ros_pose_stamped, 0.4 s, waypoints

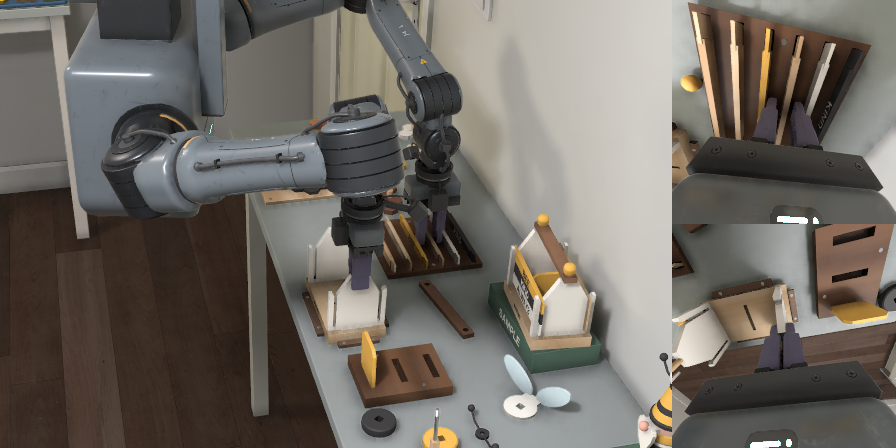R 342 -108 118, -2 0 -100, 24 -97 0, 8. L 477 173 26, 0 0 -100, 97 25 0, 22. Base. Camera 308 -1598 1165, 0 85 -53, 100 2 2
right_pose: {position: {x: 0.3420, y: -0.1076, z: 0.1175}, orientation: {x: -0.993, y: -0.119, z: 0.009, w: 0.000}}
right_gripper: {position: 0.0079}
left_pose: {position: {x: 0.4765, y: 0.1735, z: 0.0259}, orientation: {x: -0.611, y: -0.792, z: 0.002, w: 0.001}}
left_gripper: {position: 0.0224}
base: {forward: 0.0000, left: 0.0000, turn_left: 0.000}

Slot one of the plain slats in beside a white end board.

right_pose: {position: {x: 0.3412, y: -0.1081, z: 0.1174}, orientation: {x: -0.993, y: -0.120, z: 0.013, w: 0.002}}
right_gripper: {position: 0.0299}
left_pose: {position: {x: 0.4767, y: 0.1737, z: 0.0258}, orientation: {x: -0.611, y: -0.792, z: 0.001, w: 0.001}}
left_gripper: {position: 0.0004}
base: {forward: -0.0001, left: 0.0000, turn_left: 0.000}
